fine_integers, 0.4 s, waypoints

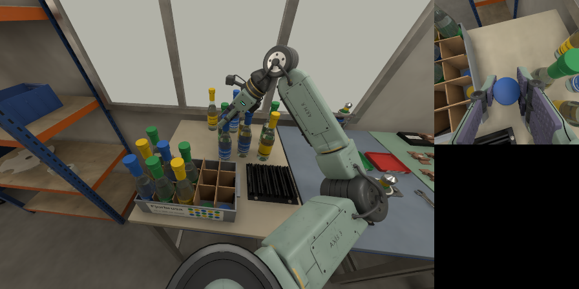R 693 30 220, 17 55 -82, 96 -29 0, 29. Base. Head 6 42. Camera 239 9 509, 74 8 -67, 11 -99 0
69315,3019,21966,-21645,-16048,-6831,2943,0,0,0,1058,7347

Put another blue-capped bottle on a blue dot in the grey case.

68618,3631,32549,-21484,-16258,-6792,69,-22,15,-1,1044,7337
